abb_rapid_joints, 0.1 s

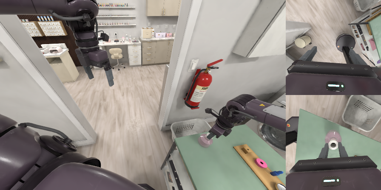R joints 101 30 -121 80 -65 14 -105, 560 -197 969, 1 1 -100, 91 -42 0, 32. L joints 9 144 10 111 -84 57 115, 357 367 1311, 0 0 -100, 0 -100 0, 110. Torso joints 814. Base. Camera 130 40 1533, 66 35 -66, 47 -88 0
T_ROB_R: MoveAbsJ [101.4,30.0,-121.2,79.9,-65.4,13.9,-104.6], vmax, fine, tool0;
T_ROB_R: g_MoveTo 31.6;
T_ROB_L: MoveAbsJ [8.5,144.4,10.1,110.7,-84.0,57.1,114.9], vmax, fine, tool0;
T_ROB_L: g_MoveTo 110.0;
Set_torso [814.3];
Set_base [0.0,0.0,0.0];

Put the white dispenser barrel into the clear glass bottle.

T_ROB_R: MoveAbsJ [100.8,29.8,-121.3,79.6,-65.0,13.6,-104.7], vmax, fine, tool0;
T_ROB_R: g_MoveTo 23.5;
Set_base [0.0,0.2,0.0];
